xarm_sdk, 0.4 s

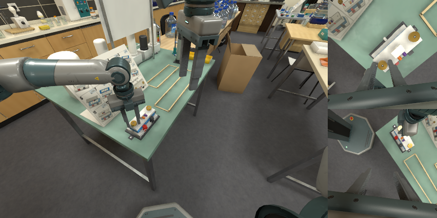R 467 -130 1118, 0 0 -100, 99 15 0, 68. L 513 82 875, 0 0 -100, 28 -96 0, 37. Base. Camera 136 -11 1333, 70 -9 -71, -13 -99 0
right.set_servo_cartesian([467.3, -130.2, 1118.4, -179.9, 0.0, 98.4])
right.set_gripper_position(454)
left.set_servo_cartesian([513.4, 81.7, 875.5, 179.8, 0.0, 16.3])
left.set_gripper_position(245)
base.move(0.0, 0.0, 0.0)

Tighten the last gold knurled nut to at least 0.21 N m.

right.set_servo_cartesian([467.2, -130.4, 1118.2, -179.9, 0.0, 98.4])
left.set_servo_cartesian([513.1, 81.4, 875.6, 179.9, 0.1, 80.0])
base.move(0.1, 0.2, 0.0)
